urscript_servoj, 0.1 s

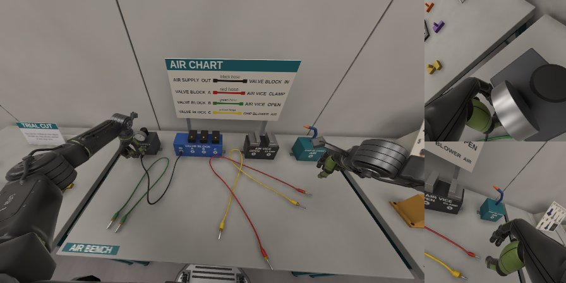R joints 108 83 -113 131 -130 78 -97, 409 -371 202, 1 0 -100, 87 -50 1, 28, tips 15 25 124, 24 68 126, 6 68 125, -10 40 66, -22 39 60. L joints 69 43 -76 51 67 -81 99, 574 416 50, 0 -43 -90, 0 -90 43, 24, tips 15 -27 124, 24 -66 125, 7 -66 125, -10 -40 66, -21 -39 59. Torso joints 457. Base. Camera 105 4 629, 71 4 -70, 5 -100 0
servoj([1.8791, 1.4573, -1.9678, 2.2892, -2.2607, 1.3578, -1.6854]) # right
rq_move(181) # right
set_thumb([0.015, 0.025, 0.124]) # right
set_index([0.024, 0.068, 0.126]) # right
set_middle([0.006, 0.068, 0.125]) # right
set_ring([-0.010, 0.040, 0.066]) # right
set_little([-0.022, 0.039, 0.060]) # right
servoj([1.1960, 0.7474, -1.3252, 0.8828, 1.1671, -1.4187, 1.7257]) # left
rq_move(191) # left
set_thumb([0.015, -0.027, 0.124]) # left
set_index([0.024, -0.066, 0.125]) # left
set_middle([0.007, -0.066, 0.125]) # left
set_ring([-0.010, -0.040, 0.066]) # left
set_little([-0.021, -0.039, 0.059]) # left
set_torso([0.457])
set_base([0.000, 0.000, 0.0000])

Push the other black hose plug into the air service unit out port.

rq_move(180) # right
set_ring([-0.010, 0.040, 0.065]) # right
servoj([1.1894, 0.7411, -1.3248, 0.8750, 1.1649, -1.4113, 1.7256]) # left
